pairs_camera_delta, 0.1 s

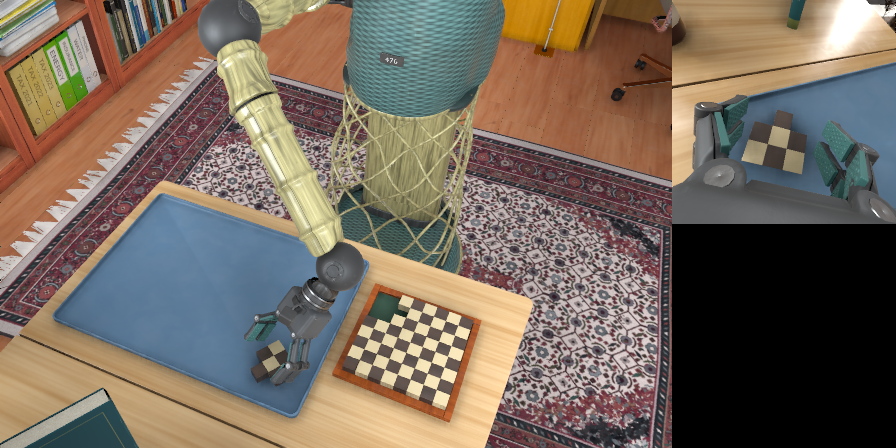R -126 251 1127, -58 76 30, -55 -63 55, 93. Camera 1057, 2 -67 -74

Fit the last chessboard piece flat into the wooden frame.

position x=+0 y=+3 z=+3 rotation rx=+0.0 ry=+0.2 rz=+0.2
